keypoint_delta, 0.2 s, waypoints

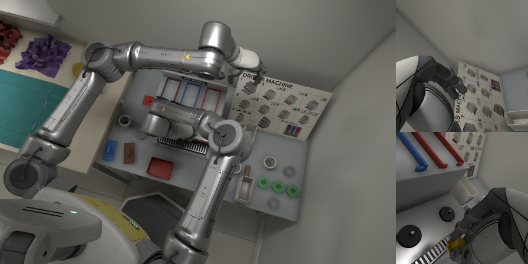R -57 1054 352, 0 100 -1, 99 0 14, 7, tips 16 38 134, 26 61 136, 6 60 135, -11 47 61. L 154 752 448, 1 100 0, -99 1 -11, 67, tips 12 -9 134, 26 -92 136, 7 -93 135, -11 -44 71. Base. Camera 1271, 0 94 33, 100 0 0

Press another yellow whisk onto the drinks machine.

R488507562507499501493499502t500510497i498493497m500497499r500499500 L500500500505500501496500499t499501500i500500500m500500500r500500500 B500500499
